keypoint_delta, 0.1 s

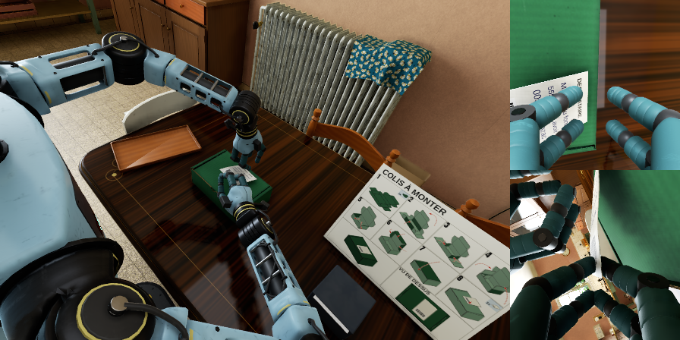R -8 585 509, -37 19 91, -28 91 -31, 0, tips 18 -5 130, 19 5 131, -19 4 130, -19 -6 130. L 55 589 600, 15 98 15, 68 -21 70, 22, tips 18 19 131, 19 -19 131, -19 -19 131, -19 19 131. Base. Camera 715, 9 72 69, 99 -13 0

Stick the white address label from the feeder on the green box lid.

R500501499495500499495500498t500523486i500463470m500466474r500532475 L500500500t500500500i500500500m500500500r500500500 B500500500
